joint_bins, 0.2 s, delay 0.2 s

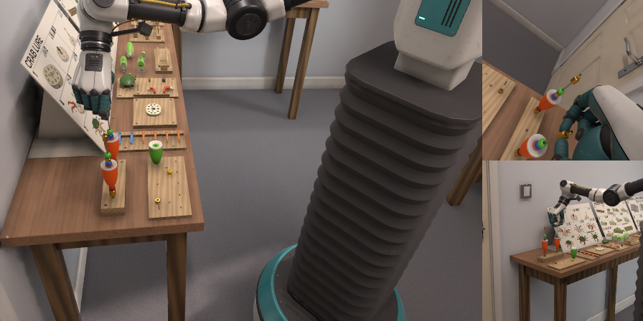R joints 55 33 42 54 -89 -71, 571 -457 181, 0 0 -100, 65 76 0, 1, tips 17 34 106, 19 56 108, 7 45 65, -10 42 57, -22 41 52. Torso joints 449. Base. Camera 949 247 691, -61 -49 -62, -69 72 10

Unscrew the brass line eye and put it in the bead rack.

107 132 162 132 136 164 14 128 125 129 128 131 128 128 128 128 128 128 128 128 128 127 128 128 128 128
